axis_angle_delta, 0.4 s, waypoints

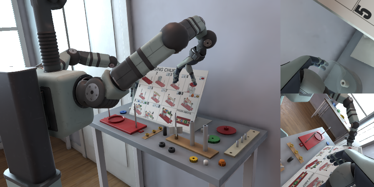R 418 -380 238, 1 0 -100, 18 98 0, 81, tips 13 -10 103, 18 89 104, 3 90 105, -11 90 102. L 673 34 80, 3 -1 -100, -90 43 -3, 76, tips 13 4 104, 20 -85 105, 5 -83 105, -8 -34 49. Base. Camera -477 -715 469, 81 51 -27, 52 -85 -7

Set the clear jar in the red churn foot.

right position: -0.1 0.0 0.0
left position: -5.5 1.4 5.2; rotation: -0.04 0.02 -1.00 7.5; gripper: 6.1; thumb: 0.0 -1.8 0.2; index: -0.1 0.8 0.2; middle: 0.0 0.9 0.0; ring: 0.0 -0.1 -0.2
base: 0.0 0.0 0.0
